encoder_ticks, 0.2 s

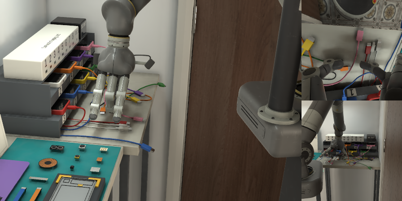R joints -39 34 30 107 -23 50 -106, 264 488 871, -14 8 -99, -95 26 16, 41, tips 0 -33 158, 30 125 157, 0 32 160, -30 124 158. Torso joints 708. Base. Camera -944 607 1415, 90 -17 -39, -17 -99 4
1609,2434,2388,3264,1782,2614,845,41,0,-33,158,30,125,157,0,32,160,-30,124,158,708,0,0,2048

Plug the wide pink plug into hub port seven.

1632,2403,2404,3298,1799,2604,836,42,0,-34,158,30,125,157,0,32,160,-30,125,157,708,0,0,2048
